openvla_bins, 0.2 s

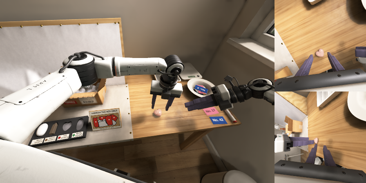R 266 78 526, -76 35 55, 63 58 51, 26. L 123 83 552, -1 67 74, 99 13 -10, 64. Base. Head 15 48. Camera 532, 0 -67 -74

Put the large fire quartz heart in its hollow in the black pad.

128 128 128 128 128 128 52 129 129 129 128 128 128 127 128 128 128 128 128
